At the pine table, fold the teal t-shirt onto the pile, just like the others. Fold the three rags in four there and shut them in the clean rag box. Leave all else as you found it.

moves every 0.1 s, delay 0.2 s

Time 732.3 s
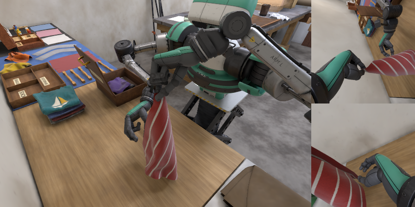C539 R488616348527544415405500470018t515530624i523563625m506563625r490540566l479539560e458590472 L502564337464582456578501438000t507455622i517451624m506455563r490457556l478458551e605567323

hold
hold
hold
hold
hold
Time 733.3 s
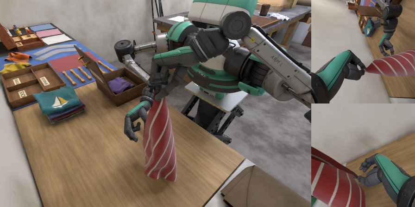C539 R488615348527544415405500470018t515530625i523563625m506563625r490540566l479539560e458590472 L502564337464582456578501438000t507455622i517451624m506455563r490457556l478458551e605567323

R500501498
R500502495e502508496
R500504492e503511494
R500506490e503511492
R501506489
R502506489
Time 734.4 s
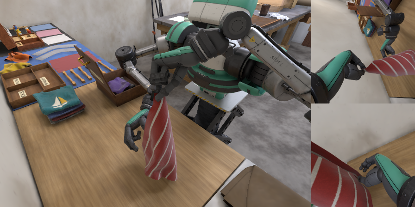C539 R489619340527544415405500470018t515530625i523563625m506563625r490540566l479539560e461597465 L502564337464582456578501438000t507455622i517451624m506455563r490457556l478458551e605567323

R502503494
hold
hold
R500500500
hold
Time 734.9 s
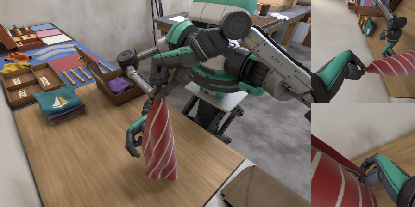C539 R491621336527544414405500470018t515530625i523563625m506563625r490540566l479539560e463601461 L502564337464582456578501438000t507455622i517451624m506455563r490457556l478458551e605567323

hold
R501499501t500502500i500499500m500499500
R501499502t500503500i500497500m500497500
R501499503t500505499i500498500m500498500l500500499
R502499503t501512496i499495498m500495498r500500498l500500498
Rt500501500i500499500m500499500r499500500l501500500
Rt500497501r500500501l500500501
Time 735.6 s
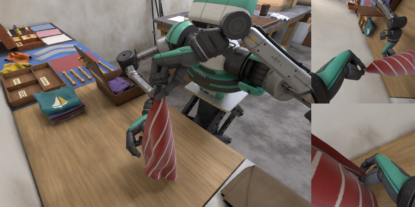C539 R491621337527544414405500470014t515532625i524561625m506561625r490540566l479539560e463601462 L502564337464582456578501438000t507455622i517451624m506455563r490457556l478458551e605567323

Rt499496502i501500501m500500501r500500501l500500501
Rt500501500i500499500m500499500
Rt501509497i499496498m500495498r500500498l500500498
Rt500501500i500499500m500499500r500500499l501500500
Rt501507498i500496499m500497499r500500499l501500499
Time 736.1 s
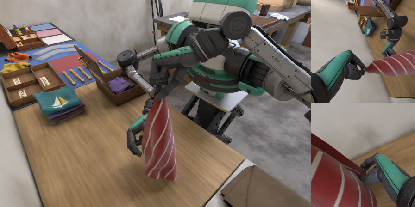C539 R491621337527544414405500470009t515535624i524559625m506559625r490540566l479539560e463601462 L502564337464582456578501438000t507455622i517451624m506455563r490457556l478458551e605567323

Rt501515494i499492497m499494497r500500497l500500498
R500500501t499497501i500500501m500500501r500500501l500500501
Rt500501500i500499500m500498500r500500501l500500501
Rt501510496i499495498m500495498r500501499l500501499
Rt501514495i499493497m500493497r500500497l501500497
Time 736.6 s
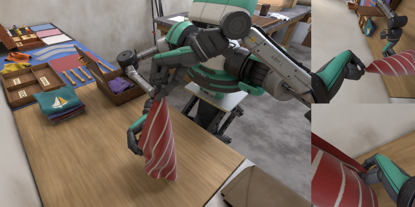C539 R491621337527544414405500470000t516542622i523556625m506555624r490540564l479539558e463601462 L502564337464582456578501438000t507455622i517451624m506455563r490457556l478458551e605567323

Rt501515494i498492497m500493497r500500497l501500497
Rt503524488i497487494m499489494r500500497l501501498
Rt503527486i497485494m499488493r500500497l500500498
Rl500500498
Ri497484493m498490494r500501497l500500498
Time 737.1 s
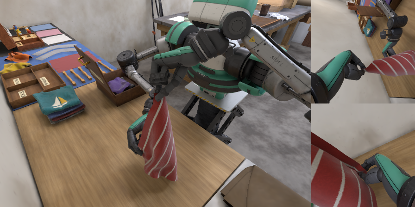C539 R491621337527544414405500470000t516544622i523555624m506552623r490540562l479540556e463601462 L502564337464582456578501438000t507455622i517451624m506455563r490457556l478458551e605567323

Rt502527485i496484493m497489494r500501497l500501498
Rl500501498
Rt504527485r500501498
Rm502493496l500501499
Rr499501499l500501499
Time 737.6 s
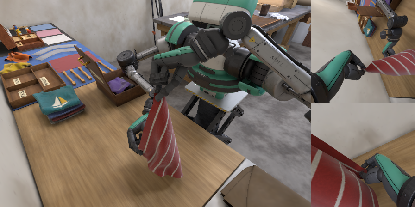C539 R491621337527544414405500470000t515545622i521555625m503548621r490541557l478541552e463601462 L502564337464582456578501438000t507455622i517451624m506455563r490457556l478458551e605567323

Rr499501499
hold
Rr500501500
hold
hold
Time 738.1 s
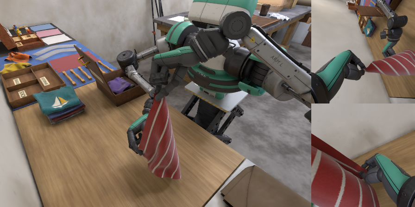C539 R491621337527544414405500470000t515545622i521555625m503548621r490542556l478542551e463601462 L502564337464582456578501438000t507455622i517451624m506455563r490457556l478458551e605567323

hold
hold
hold
hold
hold
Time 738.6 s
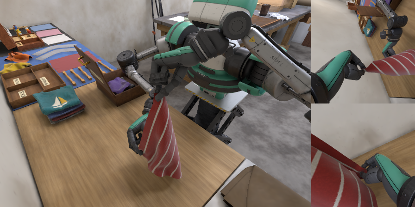C539 R491621337527544414405500470000t515545622i521555625m503548621r490543556l478542551e463601462 L502564337464582456578501438000t507455622i517451624m506455563r490457556l478458551e605567323

hold
hold
hold
hold
hold
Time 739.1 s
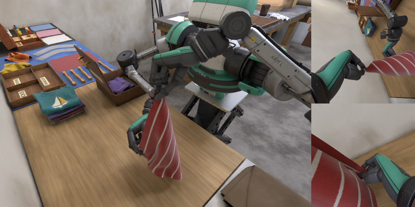C539 R491621337527544414405500470000t515545622i521555625m503548621r490543556l478542551e463601462 L502564337464582456578501438000t507455622i517451624m506455563r490457556l478458551e605567323

hold
hold
hold
hold
hold
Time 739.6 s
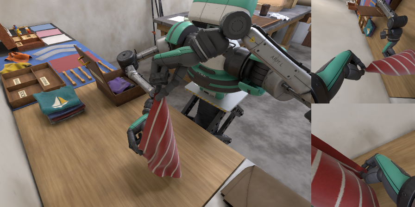C539 R491621337527544414405500470000t515545622i521555625m503548621r490543556l478542551e463601462 L502564337464582456578501438000t507455622i517451624m506455563r490457556l478458551e605567323

hold
R498496503501499501500 L501498500499502501500
R496493506503497502500 L501496499498505501500
R494489509505496503500 L502495499497508502500
R492487512507495504500 L502494499497510502500
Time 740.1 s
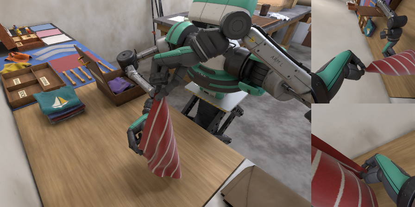C539 R491621338527545415405500469000t515545622i521555625m503548621r490543556l478542551e462600462 L502564337463582455577501437000t507455622i517451624m506455563r490457556l478458551e605567323

R492486513507495505500 L503494498497511503500
R491486513507495505500e494477513 L503495498497511503500
R492486512507495505500e495476512 L503496497497511503500
R492486512508495504500 L503497498496511502500
R493487513508494504500 L503498498496511502500
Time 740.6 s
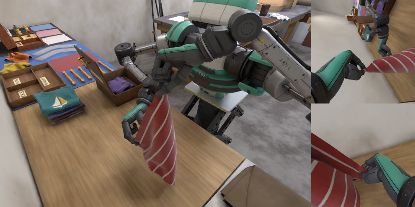C539 R487615344530556423408496461000t515545622i521555625m503548621r490543556l478542551e459591469 L503561336452577458565500424000t507455622i517451624m506455563r490457556l478458551e607569323

R492487513507494505500 L502498498497511503500
R492487513507495505500 L502499498497511503500
R493487512507495505500 L502499498496511502500
R493487512507495505500 L503500498496510502500
R493488513507496506500 L502502498496510502500
